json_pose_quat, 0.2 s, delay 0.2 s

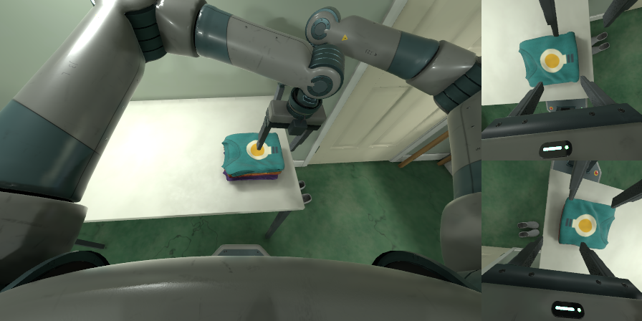R 585 -164 194, -16 14 -98, -7 99 15, 95. L 460 -111 194, 11 14 -98, 5 -99 -14, 96. Base. Head 0 57. Camera 126 -2 636, 54 0 -84, 0 -100 0
{"right": {"position": [0.585, -0.164, 0.194], "rotation": [0.076, 0.040, -0.994, -0.072], "gripper": 0.095}, "left": {"position": [0.460, -0.111, 0.194], "rotation": [0.070, -0.996, -0.020, -0.056], "gripper": 0.096}, "base": [0.000, 0.000, 0.000], "head": [0.000, 1.001]}

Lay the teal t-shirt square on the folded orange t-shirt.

{"right": {"position": [0.587, -0.193, 0.215], "rotation": [0.046, 0.036, -0.997, -0.041], "gripper": 0.108}, "left": {"position": [0.449, -0.021, 0.215], "rotation": [0.046, -0.998, -0.025, -0.032], "gripper": 0.109}}
